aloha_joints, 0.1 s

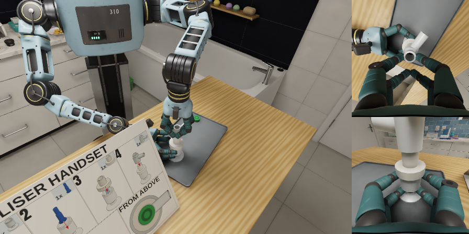R joints 36 14 -66 75 -10 -5 139, 573 119 37, 63 75 -19, 76 -65 0, 35, tips 18 -25 131, 19 26 130, -19 17 129, -19 -17 129. L joints 102 15 -109 59 -73 82 97, 591 111 151, 1 1 -100, 54 84 1, 19, tips 19 16 131, 19 -19 131, -19 -7 128, -19 7 128. Torso joints 710. Base. Camera 1023 -103 641, -67 32 -67, 39 92 6
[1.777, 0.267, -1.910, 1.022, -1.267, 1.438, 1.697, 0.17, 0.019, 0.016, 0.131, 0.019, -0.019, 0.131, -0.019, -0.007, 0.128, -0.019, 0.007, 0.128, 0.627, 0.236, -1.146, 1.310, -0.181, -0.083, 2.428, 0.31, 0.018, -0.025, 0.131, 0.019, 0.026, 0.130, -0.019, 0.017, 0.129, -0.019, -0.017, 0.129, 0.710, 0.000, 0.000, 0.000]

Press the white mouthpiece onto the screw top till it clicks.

[1.784, 0.258, -1.936, 1.015, -1.247, 1.423, 1.692, 0.04, 0.019, 0.008, 0.129, 0.019, -0.005, 0.127, -0.019, -0.004, 0.127, -0.019, 0.004, 0.127, 0.623, 0.233, -1.141, 1.303, -0.185, -0.076, 2.426, 0.17, 0.018, -0.007, 0.125, 0.019, -0.001, 0.121, -0.018, 0.006, 0.125, -0.018, -0.004, 0.124, 0.710, 0.000, 0.000, 0.000]
